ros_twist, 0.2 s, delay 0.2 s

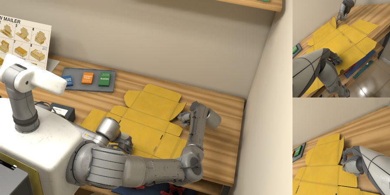R 745 -213 847, -27 80 -54, 90 1 -44, 0, tips 27 86 101, 30 119 131, 5 44 69, -11 41 63. L 451 -93 828, -21 -8 -97, -98 1 21, 87, tips 10 3 133, 25 -102 136, 6 -100 134, -11 -106 131. Base. Camera -461 -587 2111, 68 30 -67, 45 -89 6

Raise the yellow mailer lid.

right_twist: {linear: {x: -0.080, y: -0.003, z: 0.178}, angular: {x: 0.02, y: -0.37, z: -0.02}}
right_gripper: {position: 0.000}
right_thumb: {thumb_x: 0.000, thumb_y: 0.000, thumb_z: 0.000}
right_index: {index_x: 0.000, index_y: 0.000, index_z: 0.000}
right_middle: {middle_x: 0.000, middle_y: 0.000, middle_z: 0.000}
right_ring: {ring_x: 0.000, ring_y: 0.000, ring_z: 0.000}
left_twist: {linear: {x: 0.000, y: 0.000, z: 0.000}, angular: {x: 0.00, y: 0.00, z: 0.00}}
left_gripper: {position: 0.098}
left_thumb: {thumb_x: 0.000, thumb_y: 0.000, thumb_z: 0.000}
left_index: {index_x: 0.000, index_y: -0.004, index_z: -0.005}
left_middle: {middle_x: 0.006, middle_y: -0.013, middle_z: -0.005}
left_ring: {ring_x: 0.000, ring_y: 0.000, ring_z: 0.000}
cmd_vel: {linear: {x: 0.000, y: 0.000}, angular: {z: 0.00}}
